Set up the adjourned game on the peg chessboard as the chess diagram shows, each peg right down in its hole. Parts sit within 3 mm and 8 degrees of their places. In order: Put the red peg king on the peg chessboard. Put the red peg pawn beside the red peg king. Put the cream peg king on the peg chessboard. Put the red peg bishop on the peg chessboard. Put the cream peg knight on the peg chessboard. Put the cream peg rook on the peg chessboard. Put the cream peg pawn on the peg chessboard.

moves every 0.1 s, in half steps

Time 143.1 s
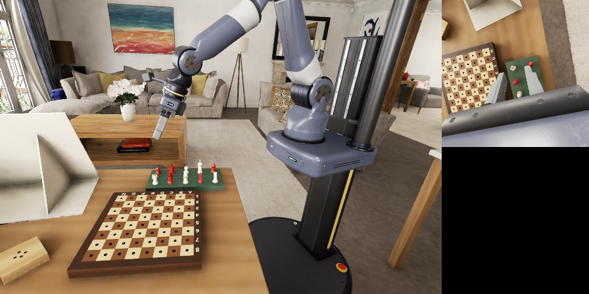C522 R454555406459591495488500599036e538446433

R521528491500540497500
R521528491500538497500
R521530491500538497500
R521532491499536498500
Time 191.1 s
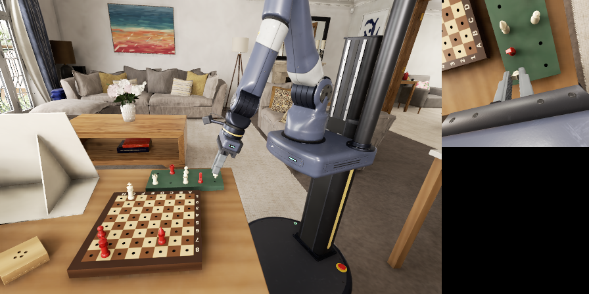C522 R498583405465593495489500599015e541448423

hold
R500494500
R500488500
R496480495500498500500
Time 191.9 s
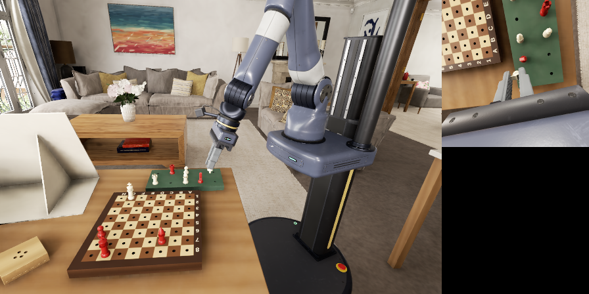C522 R493575399465593491476500597015e545445425

R455480449500464500500
R456488451500462500500
R461494454500462500500
R464498457500460500500
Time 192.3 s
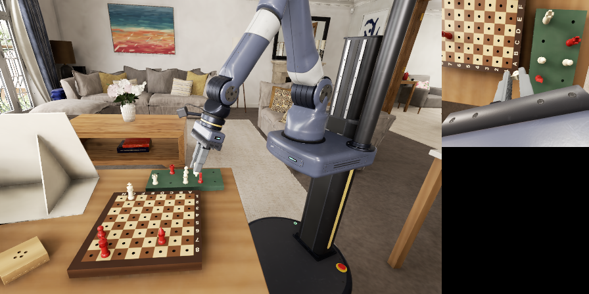C522 R484573390469594484454500589015e541447424

R466500461500460500500
R469502464498460501500
R469502464498460501500
R467504465500462500500
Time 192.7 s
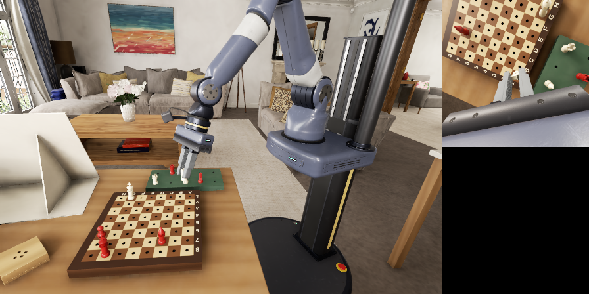C522 R476574380475594475427500569015e536451422

R470504465500462500500
R470504465498462501500
R471504467498462501500
R471506467500460500500
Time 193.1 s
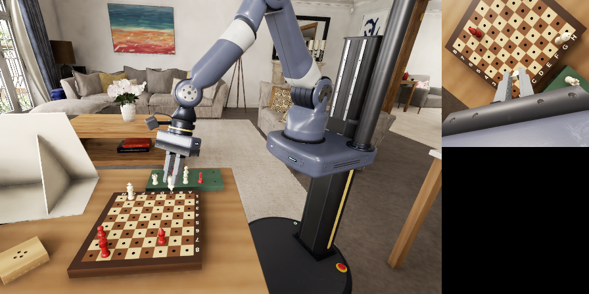C522 R469575372484594469411499545015e529457420

R474504467500462500500
R473504466498462501500
R471504467498462501500
R472502468500462500500
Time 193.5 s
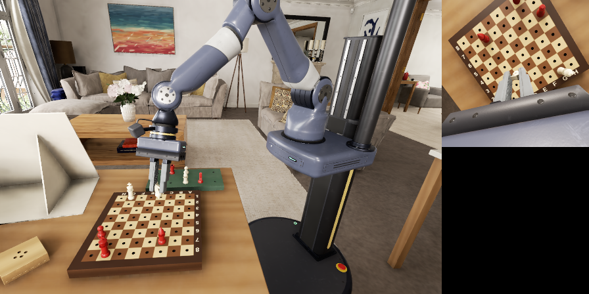C522 R463576365493594466402499518015e523464417

R472502468498464501500
R478504472498468501500
R481506477498472501500
R486514483500478500500
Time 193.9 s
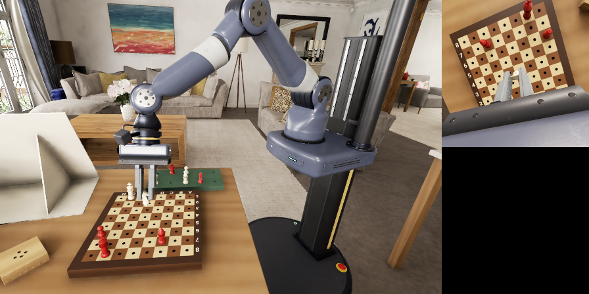C522 R458578359501594465400499494015e518472414

R491522489500488500500
R496524495498494501500
R500520500
R501512502
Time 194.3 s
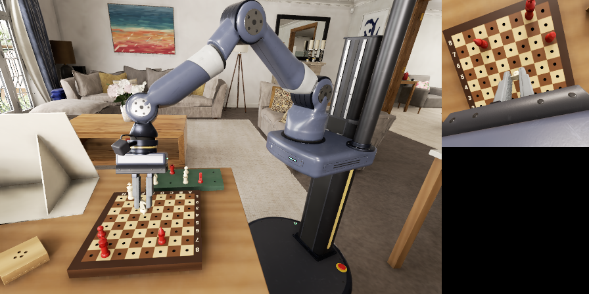C522 R457583358502593464401498490015e515477412

hold
hold
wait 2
R500502503503500500500
R501506504
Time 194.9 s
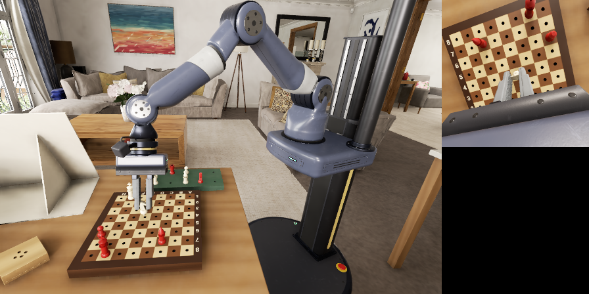C522 R457584358502594466401498490015e515478412

R501508504
R500508503
R501510502
R501512502
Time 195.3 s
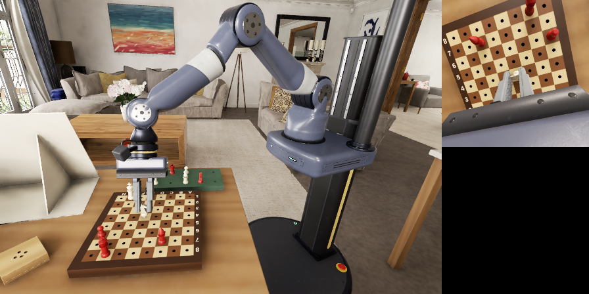C522 R457586358502594465400499490015e514479412

R500512503
R500510503
hold
hold
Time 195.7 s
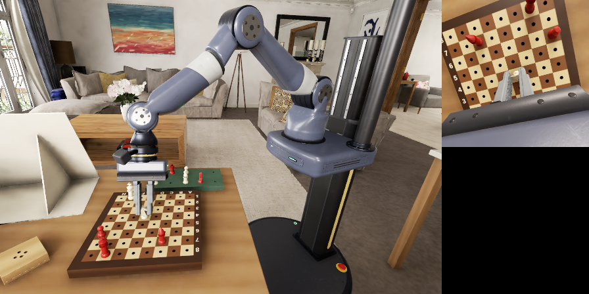C522 R457587358502594465401499490015e513480411

R501502502503500500521
hold
R501500502500500500500
hold
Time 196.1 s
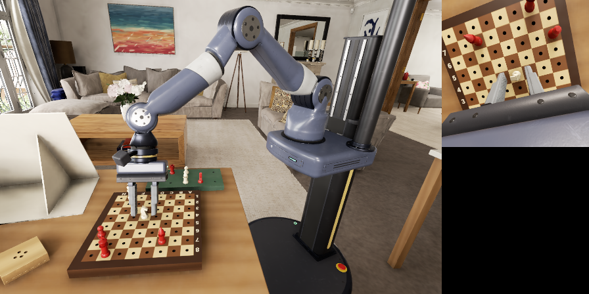C522 R457588358502594466400499490036e513481411

R501496502
R501488502
R501480502
R499468506500502500500
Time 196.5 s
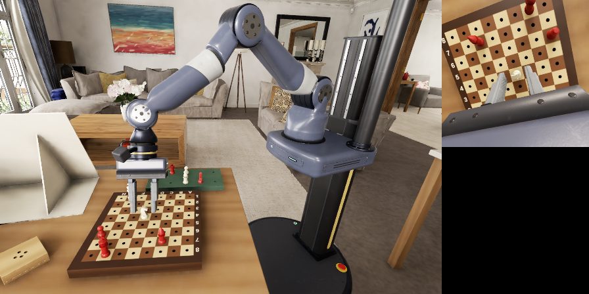C522 R457585358502594466400499490036e514479411

R499462511500504500500
R494464525500512500500
R490470542500520500500
R489474557497526500500
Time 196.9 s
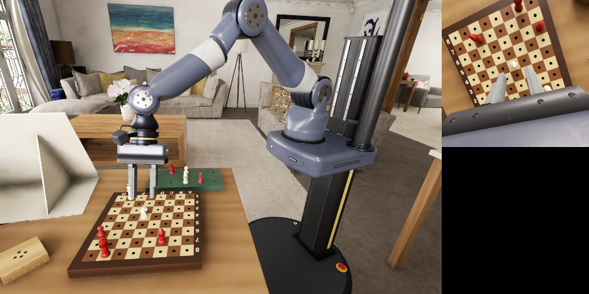C522 R455578365498594466400499501036e516473415

R491480569497532500500
R493486575500536500500
R495490573500536500500
R494494576497536500500
